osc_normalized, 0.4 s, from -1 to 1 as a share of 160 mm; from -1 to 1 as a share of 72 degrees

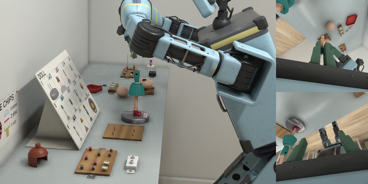R 446 -235 222, -29 26 -92, -41 -90 -12, 80. L 461 -93 289, 6 -47 -88, 70 -61 37, 9. Base. Camera 275 1758 657, 8 -95 -29, -99 -10 4

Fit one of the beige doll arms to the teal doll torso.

[-0.138, 0.027, -0.006, -0.115, -0.204, 0.224, -0.46, -0.076, 0.507, -0.017, 0.164, 0.095, 0.283, 1.00, 0.000, 0.000, 0.000]
